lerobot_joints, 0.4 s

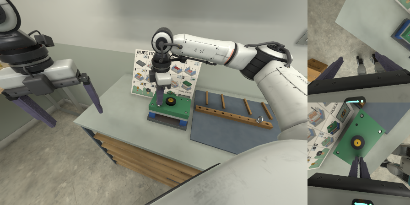R joints 94 43 -84 101 -85 98 162, 462 -198 144, 0 0 -100, -97 24 0, 7. L joints 108 31 -88 98 107 -99 69, 436 115 224, 0 0 -100, 0 -100 0, 128. Torso joints 376. Base. Camera 145 -32 488, 65 -28 -70, -39 -92 0
{"right_j1.pos": 93.8, "right_j2.pos": 43.4, "right_j3.pos": -83.9, "right_j4.pos": 100.9, "right_j5.pos": -85.5, "right_j6.pos": 97.9, "right_j7.pos": 161.7, "right_grip.pos": 6, "left_j1.pos": 108.3, "left_j2.pos": 31.0, "left_j3.pos": -87.6, "left_j4.pos": 98.2, "left_j5.pos": 107.4, "left_j6.pos": -99.3, "left_j7.pos": 69.0, "left_grip.pos": 100, "t1.pos": 376.2, "forward.pos": 0.0, "left.pos": 0.0, "turn_left.pos": 0.0}

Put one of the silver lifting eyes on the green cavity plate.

{"right_j1.pos": 93.8, "right_j2.pos": 43.4, "right_j3.pos": -83.9, "right_j4.pos": 101.0, "right_j5.pos": -85.5, "right_j6.pos": 97.9, "right_j7.pos": 166.7, "right_grip.pos": 36, "left_j1.pos": 108.3, "left_j2.pos": 31.0, "left_j3.pos": -87.6, "left_j4.pos": 98.2, "left_j5.pos": 107.4, "left_j6.pos": -99.3, "left_j7.pos": 69.1, "left_grip.pos": 100, "t1.pos": 376.2, "forward.pos": 0.0, "left.pos": 0.0, "turn_left.pos": 0.0}
